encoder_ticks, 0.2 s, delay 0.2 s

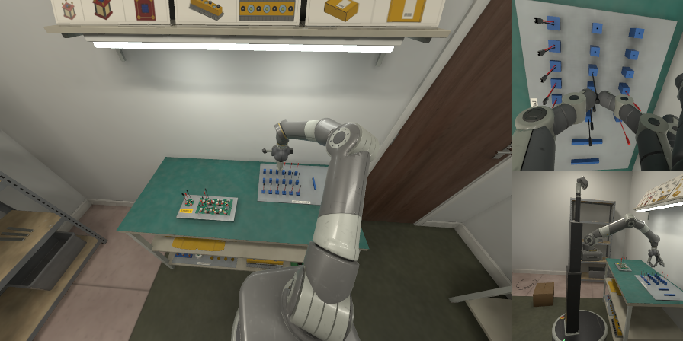R joints 32 55 42 79 -60 64 10, 738 -80 170, 12 -2 -99, 98 -14 12, 0, tips 0 -14 175, 30 102 173, 0 10 177, -30 102 173. Torso joints 825. Base. Head -7 46. Camera 20 146 896, 69 -9 -72, -12 -99 0
2413,2671,2527,2950,1366,2778,2158,0,0,-14,175,30,102,173,0,10,177,-30,102,173,825,0,0,2048,1968,2569

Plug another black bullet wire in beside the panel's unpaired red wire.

2349,2606,2514,3042,1376,2755,2444,0,0,-4,171,30,94,176,0,-7,169,-30,98,176,826,0,0,2048,1967,2569
